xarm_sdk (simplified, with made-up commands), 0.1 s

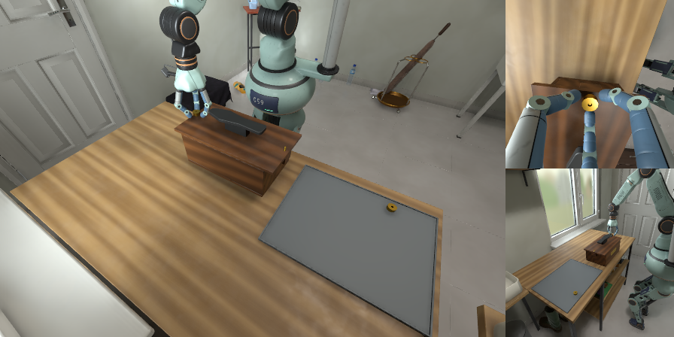R 407 -59 144, 0 -1 -100, -93 38 0, 33, tips 0 -24 146, 21 12 146, -21 12 146. Base. Camera 864 450 561, -59 -36 -72, -54 84 1
arm.set_servo_cartesian([406.8, -58.6, 144.0, -179.9, -0.3, -112.1])
arm.set_gripper_position(195)
arm.move_thumb(0.0, -23.9, 146.0)
arm.move_index(21.1, 12.3, 146.3)
arm.move_middle(-21.1, 12.3, 146.3)
base.move(0.0, 0.0, 0.0)

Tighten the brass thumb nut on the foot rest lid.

arm.set_servo_cartesian([406.8, -58.7, 144.0, -179.9, -0.3, -112.6])
arm.set_gripper_position(163)
arm.move_thumb(0.0, -20.0, 146.1)
arm.move_index(17.1, 10.3, 146.3)
arm.move_middle(-17.0, 10.3, 146.3)
base.move(0.0, -0.1, 0.0)
